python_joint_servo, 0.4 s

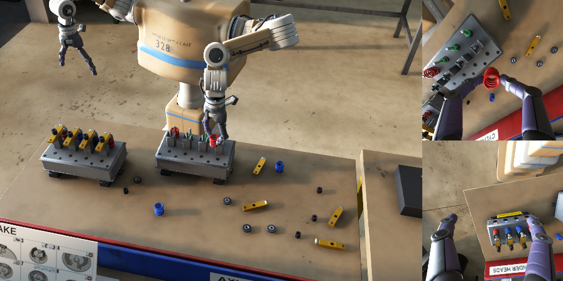R joints 143 43 -116 119 -84 37 69, 325 -306 299, 0 0 -100, 0 100 0, 126, tips 0 -74 146, 0 74 147. L joints 130 34 -124 104 -72 28 39, 396 286 226, 0 0 -100, 45 89 0, 26, tips 0 20 146, 0 -22 146. Torso joints 505. Base. Camera 1307 680 1142, -67 -30 -68, -41 91 1
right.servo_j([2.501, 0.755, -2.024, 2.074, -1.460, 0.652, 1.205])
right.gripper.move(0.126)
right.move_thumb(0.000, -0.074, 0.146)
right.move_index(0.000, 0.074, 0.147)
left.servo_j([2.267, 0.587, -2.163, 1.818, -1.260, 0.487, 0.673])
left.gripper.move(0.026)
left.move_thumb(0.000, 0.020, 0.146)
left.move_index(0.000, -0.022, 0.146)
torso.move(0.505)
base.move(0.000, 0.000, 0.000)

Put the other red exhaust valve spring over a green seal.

right.servo_j([2.494, 0.747, -2.030, 2.058, -1.459, 0.649, 1.194])
left.servo_j([2.260, 0.578, -2.167, 1.799, -1.258, 0.491, 0.663])
left.gripper.move(0.011)
left.move_thumb(0.000, 0.005, 0.141)
left.move_index(0.000, 0.000, 0.137)
base.move(-0.014, -0.002, 0.073)
